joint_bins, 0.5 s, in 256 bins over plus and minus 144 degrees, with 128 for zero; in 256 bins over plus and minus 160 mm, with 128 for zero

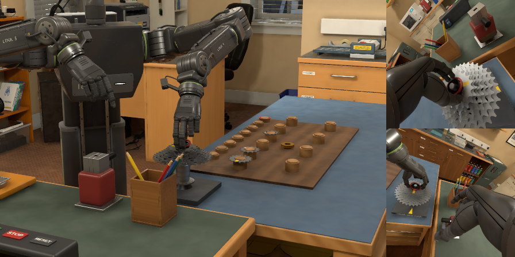R joints 98 43 -81 95 90 -63 37, 573 -91 247, -11 27 -96, 92 39 0, 48, tips 12 -2 105, 12 80 105, 5 37 62, -8 34 55, -18 32 50. L joints 110 32 -119 89 89 -39 31, 616 96 133, 0 0 -100, -87 49 0, 38, tips 13 -14 105, 20 -65 105, 5 -64 105, -8 -34 54, -18 -33 49. Torso joints 705. Base. Camera 1987 -366 557, -91 32 -26, 34 94 -1

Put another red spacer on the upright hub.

128 128 128 128 128 128 128 152 128 128 128 128 128 128 128 128 128 128 128 128 128 128 128 131 128 129 128 132 125 125 165 128 130 128 128 126 128 128 125 128 128 128 129 128 128 128 128 128 128 128
